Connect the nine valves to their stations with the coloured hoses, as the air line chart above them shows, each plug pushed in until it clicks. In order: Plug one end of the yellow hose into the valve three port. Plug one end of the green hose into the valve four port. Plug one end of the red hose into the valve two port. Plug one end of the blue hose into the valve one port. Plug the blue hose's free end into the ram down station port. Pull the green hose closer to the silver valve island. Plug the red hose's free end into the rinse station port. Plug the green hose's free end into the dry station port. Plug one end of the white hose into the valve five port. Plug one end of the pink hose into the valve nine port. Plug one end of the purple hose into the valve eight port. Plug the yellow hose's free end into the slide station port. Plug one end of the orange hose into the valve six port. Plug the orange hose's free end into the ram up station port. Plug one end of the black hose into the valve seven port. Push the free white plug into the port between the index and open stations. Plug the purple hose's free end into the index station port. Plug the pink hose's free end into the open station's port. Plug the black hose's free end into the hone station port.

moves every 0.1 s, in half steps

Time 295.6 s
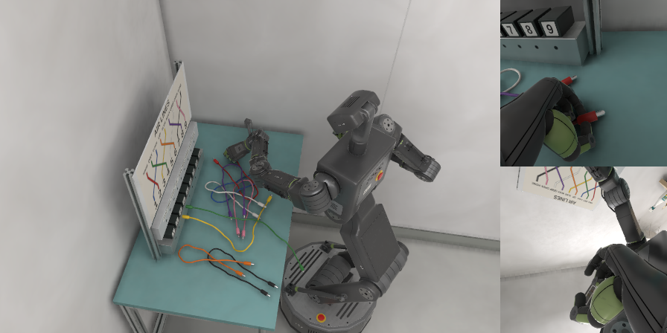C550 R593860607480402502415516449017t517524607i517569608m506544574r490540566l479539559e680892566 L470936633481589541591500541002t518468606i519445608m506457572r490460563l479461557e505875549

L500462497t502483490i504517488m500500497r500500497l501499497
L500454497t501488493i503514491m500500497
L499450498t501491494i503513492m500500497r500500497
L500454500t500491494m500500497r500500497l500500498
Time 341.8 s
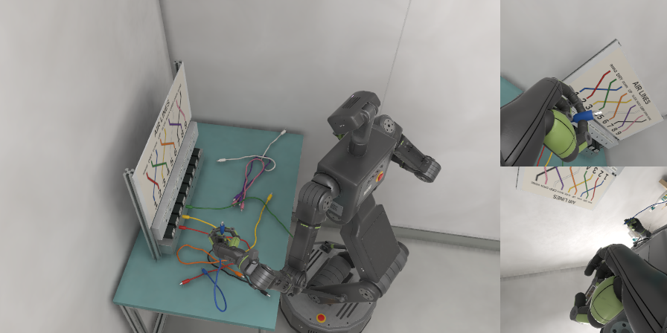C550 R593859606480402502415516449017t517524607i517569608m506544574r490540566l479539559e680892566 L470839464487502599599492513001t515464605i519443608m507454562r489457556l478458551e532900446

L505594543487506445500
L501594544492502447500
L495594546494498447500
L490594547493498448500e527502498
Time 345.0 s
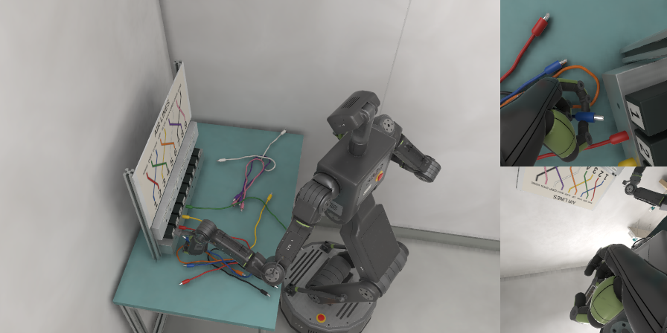C550 R593859606480402502415516449017t517524607i517569608m506544574r490540566l479539559e680892566 L428926506468558575511424564001t515465606i527445607m507454562r490456556l478458550e513897454

L481500508499508493500
L478500508498508491500
L481498508499508493500
L484498506499506496500
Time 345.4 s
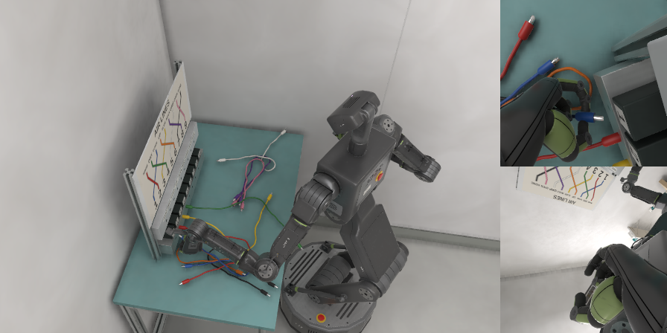C550 R593859606480402502415516449017t517524607i517569608m506544574r490540566l479539559e680892566 L424927508476560577511423563001t515465606i527445607m507454562r490456556l478458550e507895457

hold
hold
hold
hold
hold
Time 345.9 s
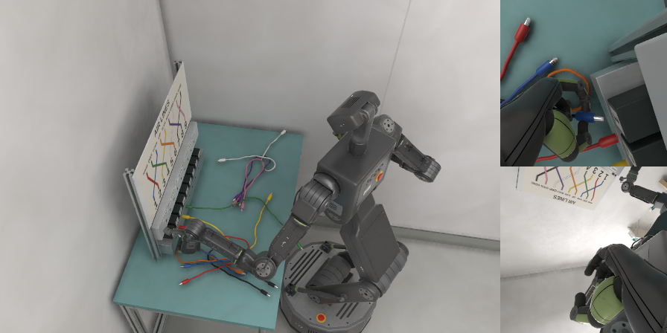C550 R593859606480402502415516449017t517524607i517569608m506544574r490540566l479539559e680892566 L423927508478560577511423563000t515465606i527445607m507454562r490456556l478458550e506894457

L500498506
hold
hold
hold
hold
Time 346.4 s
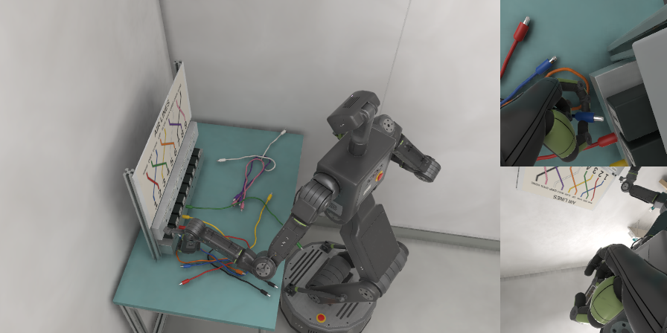C550 R593859606480402502415516449017t517524607i517569608m506544574r490540566l479539559e680892566 L423927508478560577511423563000t515465606i527445607m507454562r490456556l478458550e506894458

L497500500
L494500502
L493498504
L491498502
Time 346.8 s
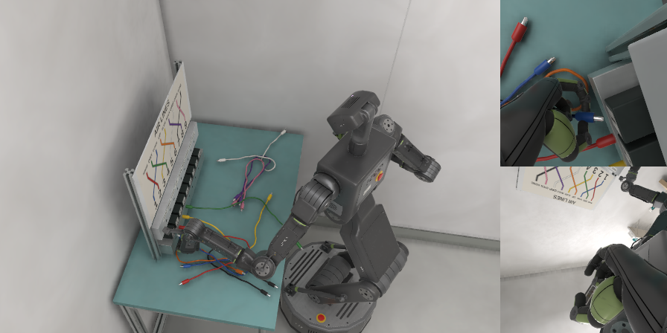C550 R593859606480402502415516449017t517524607i517569608m506544574r490540566l479539559e680892566 L422927508478560577511423563000t515465606i527445607m507454562r490456556l478458550e505894458

L493498501
L497498503
hold
hold
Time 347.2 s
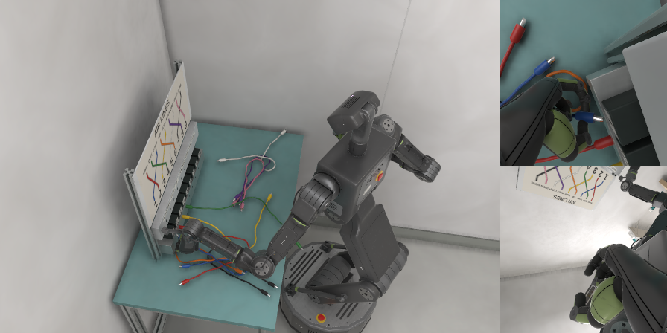C550 R593859606480402502415516449017t517524607i517569608m506544574r490540566l479539559e680892566 L421927508478560577511423563000t515465606i527445607m507454562r490456556l478458550e504894458

L504498502
L508498501
L511498501
L511498501
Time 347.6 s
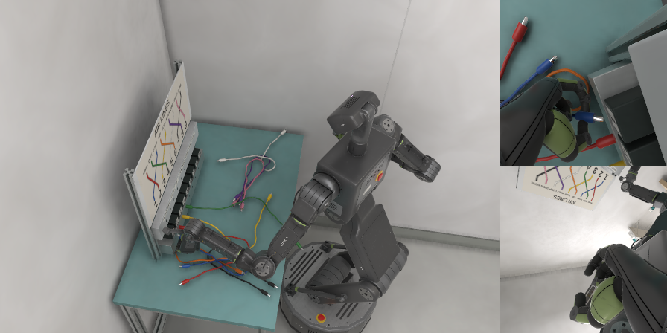C550 R593859606480402502415516449017t517524607i517569608m506544574r490540566l479539559e680892566 L423927508477560577511423563000t515465606i527445607m507454562r490456556l478458550e505894458

L507498499
L503498500
hold
hold
hold
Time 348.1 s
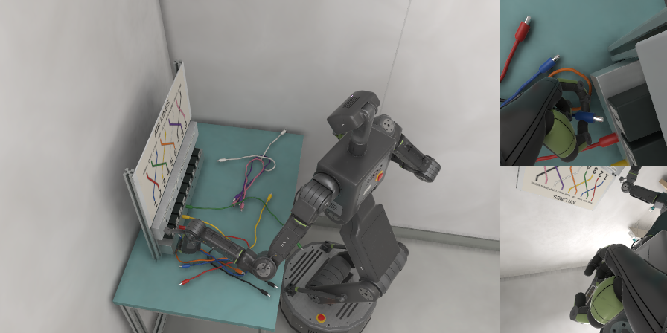C550 R593859606480402502415516449017t517524607i517569608m506544574r490540566l479539559e680892566 L423927508478560577511423563000t515465606i527445607m507454562r490456556l478458550e506894457

hold
hold
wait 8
L498496501
L496494501
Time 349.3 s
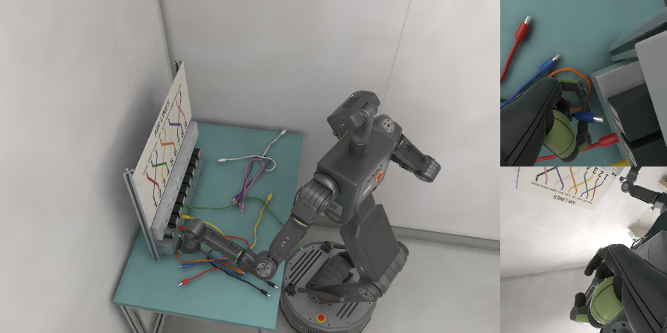C550 R593859606480402502415516449017t517524607i517569608m506544574r490540566l479539559e680892566 L423927508477560577511423563000t515465605i527445607m507454562r490456556l478458550e506894457

L493496501
L491498502
L493498504
L493498504
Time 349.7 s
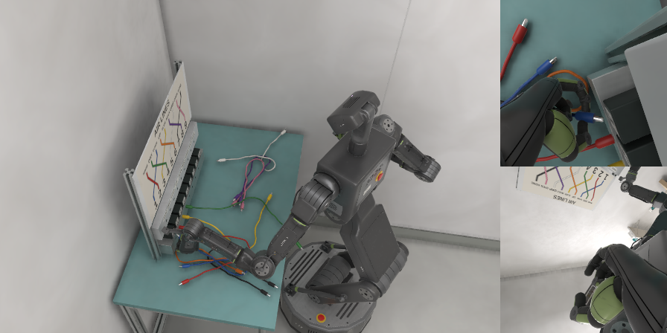C550 R593859606480402502415516449017t517524607i517569608m506544574r490540566l479539559e680892566 L422926508478560577511423563000t515465605i527445607m507454562r490456556l478458550e504894458

hold
L498498501
hold
hold
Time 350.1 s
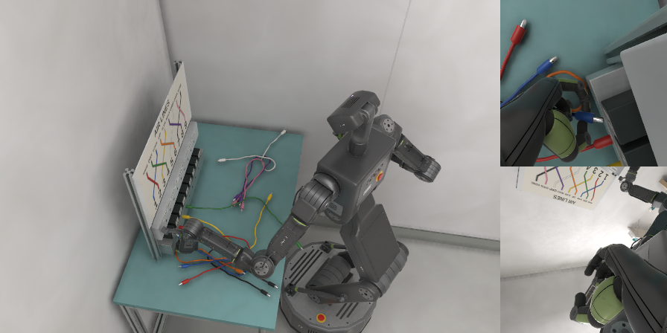C550 R593859606480402502415516449017t517524607i517569608m506544574r490540566l479539559e680892566 L421926508478560577511423563000t514464605i527445607m507454562r490456556l478458550e504894458

hold
hold
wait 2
L504498502
L510498499
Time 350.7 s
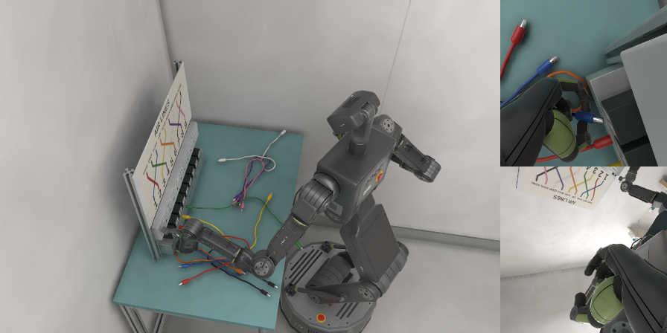C550 R593859606480402502415516449017t517524607i517569608m506544574r490540566l479539559e680892566 L421926508477560577511423563000t514464605i527445608m507454562r490456556l478458550e504894458

L513500500
L511498501
hold
L504498502
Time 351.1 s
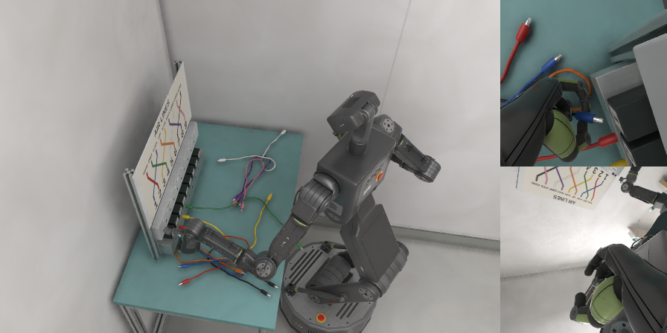C550 R593859606480402502415516449017t517524607i517569608m506544574r490540566l479539559e680892566 L423926508477560577511423563000t514464605i527445608m507454562r490456556l478458550e506894457

hold
hold
hold
hold
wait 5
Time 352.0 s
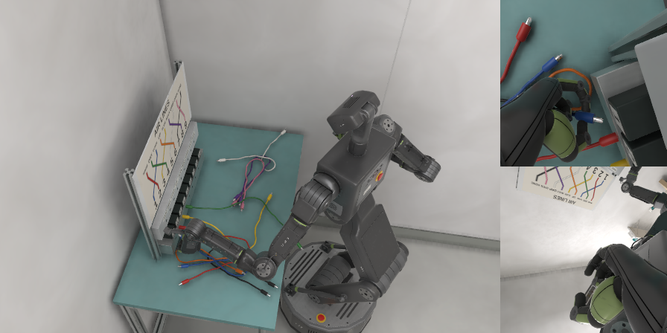C550 R593859606480402502415516449017t517524607i517569608m506544574r490540566l479539559e680892566 L424926508478560577511423563000t514464605i527445608m507454562r490456556l478458550e506894457

hold
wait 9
L498502504
L497506505
L494504505
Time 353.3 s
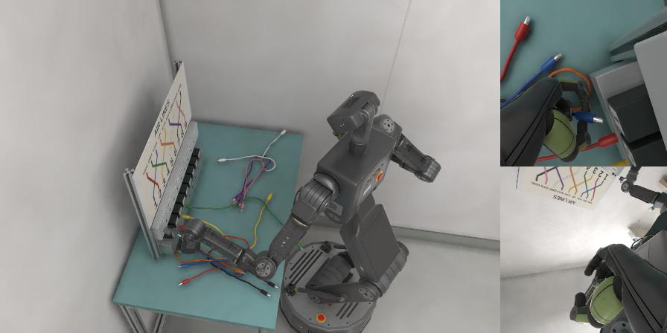C550 R593859606480402502415516449017t517524607i517569608m506544574r490540566l479539559e680892566 L423927508478560577511423563000t514464605i527445608m507454562r490456556l478458550e506894458

L491500505
L490500503
L491498502
hold
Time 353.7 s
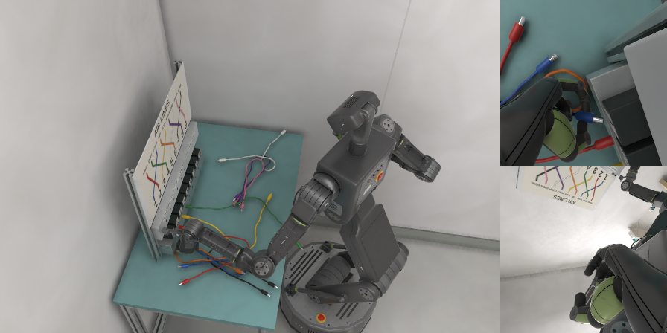C550 R593859606480402502415516449017t517524607i517569608m506544574r490540566l479539559e680892566 L421927509478560577511423563000t514464605i527445608m507454562r490456556l478458550e504894459

hold
L500498503
hold
hold
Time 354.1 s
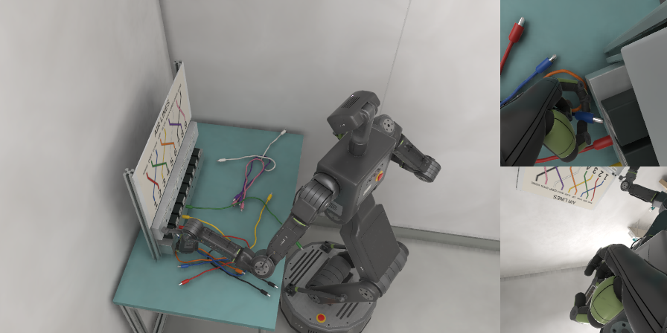C550 R593859606480402502415516449017t517524607i517569608m506544574r490540566l479539559e680892566 L421927509478560577511423563000t514464605i527445608m507454562r490456556l478458550e504894459

hold
hold
hold
hold
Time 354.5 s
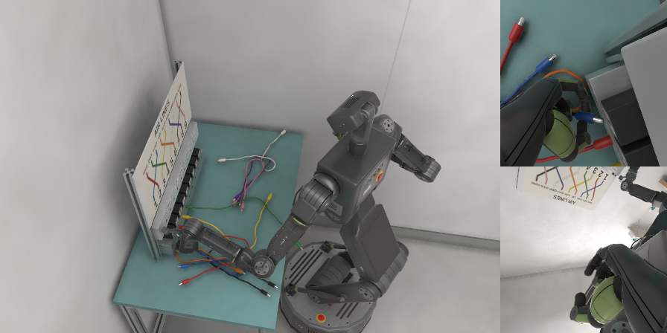C550 R593859606480402502415516449017t517524607i517569608m506544574r490540566l479539559e680892566 L421927509477560577511423563000t514464605i527445608m507454562r490456556l478458550e504894459

hold
hold
hold
hold
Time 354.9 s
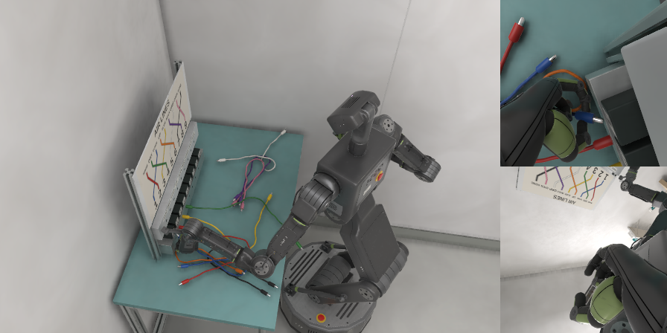C550 R593859606480402502415516449017t517524607i517569608m506544574r490540566l479539559e680892566 L421927509477560577511423563000t514464605i527445608m507454562r490456556l478458550e504894459

hold
hold
hold
L506500500e501496492
L513500500
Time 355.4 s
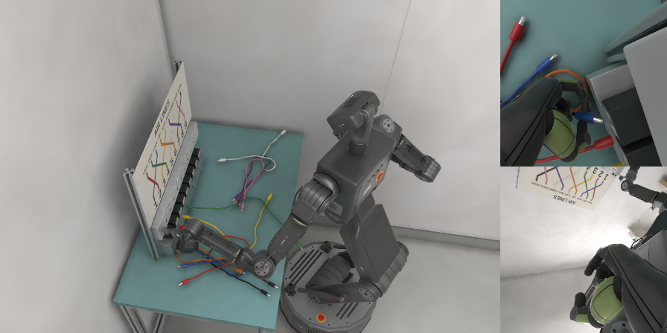C550 R593859606480402502415516449017t517524607i517569608m506544574r490540566l479539559e680892566 L422928508477560577511424563000t514464605i527445608m507454562r490456556l478458550e504894458

L517498499500498500500
L520498499500496503500
L517498499501494504500
L513498500501496504500
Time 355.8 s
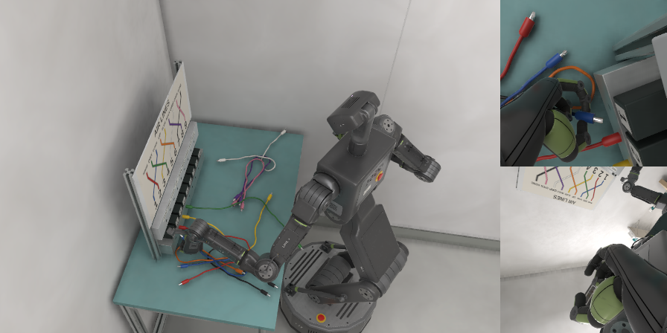C550 R593859606480402502415516449017t517524607i517569608m506544574r490540566l479539559e680892566 L425927508474559576511423563000t514464605i527445608m507454562r490456556l478458550e508895456

L507498502500498503500
hold
L501498502
hold
L500498500
L497500500497498500500
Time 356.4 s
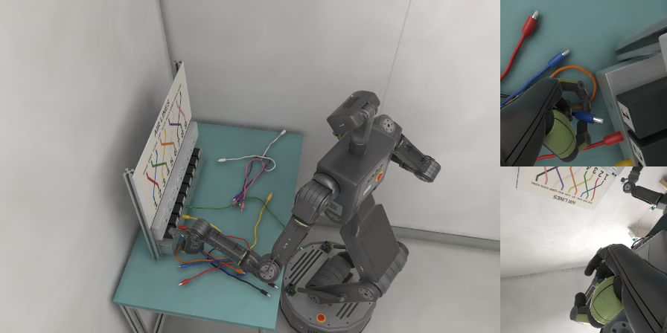C550 R593859606480402502415516449017t517524607i517569608m506544574r490540566l479539559e680892566 L426927508473559576511424564000t514464605i527445608m507454562r490456556l478458550e509896455

L494500500493496498500
L493500498490496498500
L492500496489496499500
L493502498487496498500
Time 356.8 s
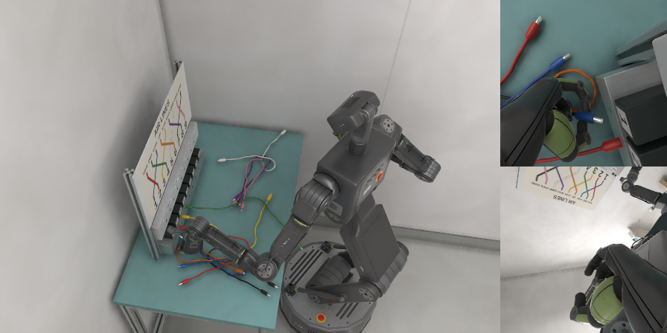C550 R593859606480402502415516449017t517524607i517569608m506544574r490540566l479539559e680892566 L424928507472564571508428569000t514464605i527445608m507454562r490456556l478458550e507895456

L493502498489496496500
L492502496489496496500
L492500496489496496500
L495500497490496498500
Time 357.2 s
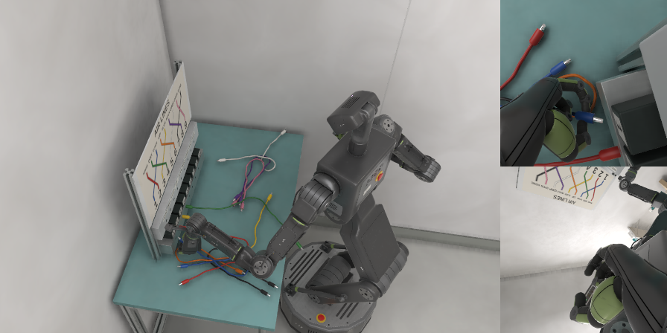C550 R593859606480402502415516449017t517524607i517569608m506544574r490540566l479539559e680892566 L423929506472571565504434575000t514464605i527445608m507454562r490456556l478458550e503893458

L496500498493496498500
L497498500496496498500
hold
hold
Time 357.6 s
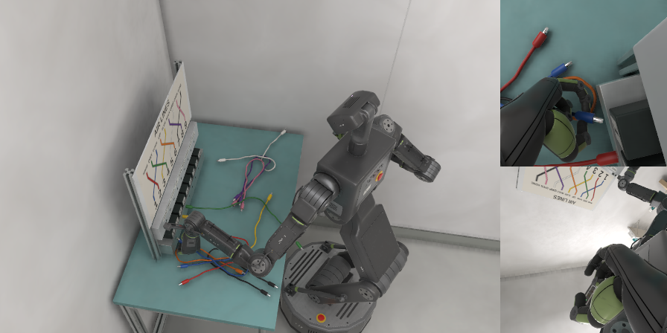C550 R593859606480402502415516449017t517524607i517569608m506544574r490540566l479539559e680892566 L422929505471573561501436577000t514464605i527445608m507454562r490456556l478458550e502892459

hold
L500498503
L497498503
L495498504
L493498504
